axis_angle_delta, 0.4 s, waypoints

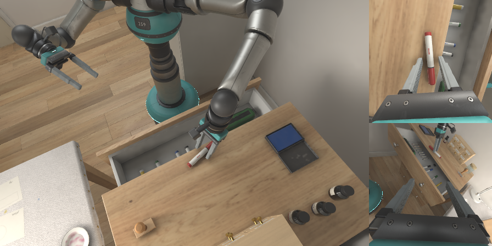R 379 -82 315, 18 86 -47, 91 4 42, 80. L 458 359 179, 28 -16 -95, -49 -87 0, 40. Camera 688 426 858, -41 -21 -89, -32 94 -8

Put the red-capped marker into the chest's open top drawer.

right position: 0.0 0.0 0.0
left position: 0.3 -0.1 -0.8; rotation: -0.11 -0.99 0.09 0.2
